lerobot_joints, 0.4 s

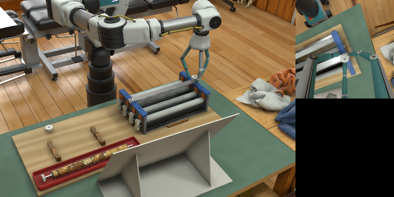R joints 102 -4 -85 71 -88 96 -141, 501 207 126, 0 -1 -100, 81 59 0, 37, tips 0 -25 199, 22 12 199, -21 12 199. Torso joints 247. Base. Camera 1524 -677 958, -69 44 -58, 51 86 4
{"j1.pos": 101.7, "j2.pos": -4.2, "j3.pos": -85.0, "j4.pos": 71.1, "j5.pos": -88.2, "j6.pos": 96.0, "j7.pos": -140.9, "grip.pos": 21, "thumb_x.pos": 0.0, "thumb_y.pos": -24.9, "thumb_z.pos": 199.3, "index_x.pos": 21.8, "index_y.pos": 12.1, "index_z.pos": 199.3, "middle_x.pos": -21.3, "middle_y.pos": 12.3, "middle_z.pos": 199.4, "t1.pos": 246.6, "forward.pos": 0.0, "left.pos": 0.0, "turn_left.pos": 0.0}

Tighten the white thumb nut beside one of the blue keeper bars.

{"j1.pos": 101.5, "j2.pos": -4.1, "j3.pos": -84.8, "j4.pos": 71.4, "j5.pos": -88.3, "j6.pos": 96.0, "j7.pos": -168.3, "grip.pos": 21, "thumb_x.pos": 0.0, "thumb_y.pos": -24.7, "thumb_z.pos": 199.6, "index_x.pos": 21.9, "index_y.pos": 12.1, "index_z.pos": 199.3, "middle_x.pos": -21.0, "middle_y.pos": 12.4, "middle_z.pos": 199.4, "t1.pos": 246.6, "forward.pos": 0.0, "left.pos": 0.0, "turn_left.pos": 0.0}
